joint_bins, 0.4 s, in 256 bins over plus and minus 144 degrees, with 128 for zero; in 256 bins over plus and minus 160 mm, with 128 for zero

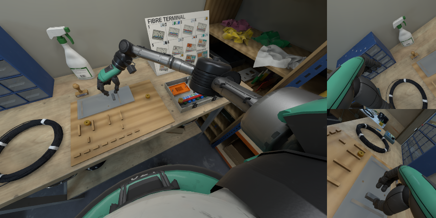R joints 75 8 -74 53 109 -64 -65, 532 103 966, -2 18 -98, -13 98 18, 22, tips 15 28 125, 24 65 126, 6 65 126, -10 40 66, -21 39 60. L joints 93 86 -41 117 89 -105 37, 361 377 1302, 0 -1 -100, -99 -16 0, 96, tips 15 12 123, 21 -106 124, 4 -106 125, -13 -107 122, -28 -104 102. Torso joints 318. Base. Head -18 52. Camera 95 -23 1363, 54 -19 -82, -30 -95 2

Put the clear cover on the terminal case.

127 127 128 127 128 128 126 60 128 128 128 128 128 128 128 128 128 128 128 128 128 128 128 128 128 128 128 128 128 128 255 128 128 128 128 128 128 128 128 128 128 128 128 128 128 128 128 128 128 128 128 128
